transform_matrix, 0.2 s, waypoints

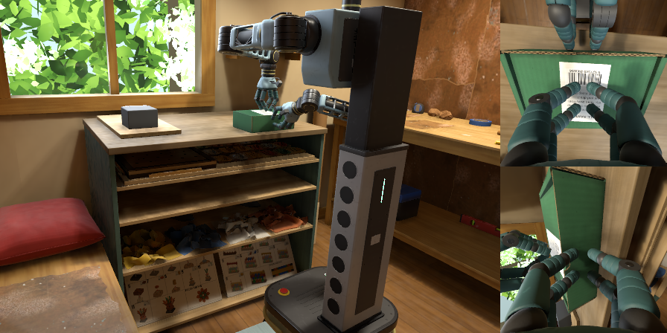R 398 -3 900, 87 0 -50, -50 0 -87, 11, tips 19 -14 131, 19 14 131, -19 13 131, -19 -14 131. L 483 0 946, 3 0 -100, 0 100 0, 7, tips 19 11 131, 19 -12 131, -19 -12 131, -19 12 131. Base. Camera -850 997 1180, 79 -54 -29, -56 -83 4
right matrix: 0.000 -0.498 0.867 0.398 -1.000 0.002 0.001 -0.003 -0.002 -0.867 -0.498 0.900; gripper: 0.011; thumb: 0.019 -0.014 0.131; index: 0.019 0.014 0.131; middle: -0.019 0.013 0.131; ring: -0.019 -0.014 0.131
left matrix: -1.000 -0.005 0.029 0.483 -0.005 1.000 -0.002 0.000 -0.029 -0.002 -1.000 0.946; gripper: 0.007; thumb: 0.019 0.011 0.131; index: 0.019 -0.012 0.131; middle: -0.019 -0.012 0.131; ring: -0.019 0.012 0.131
base: 0.000 0.000 0.000

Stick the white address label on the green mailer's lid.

right matrix: 0.000 -0.499 0.867 0.398 -1.000 0.002 0.001 -0.003 -0.002 -0.867 -0.499 0.900; gripper: 0.012; thumb: 0.019 -0.013 0.131; middle: -0.019 0.014 0.131
left matrix: -1.000 -0.005 0.030 0.501 -0.005 1.000 -0.002 0.001 -0.030 -0.002 -1.000 0.947; gripper: 0.001; thumb: 0.019 0.010 0.130; index: 0.019 -0.010 0.130; middle: -0.019 -0.010 0.130; ring: -0.019 0.010 0.130
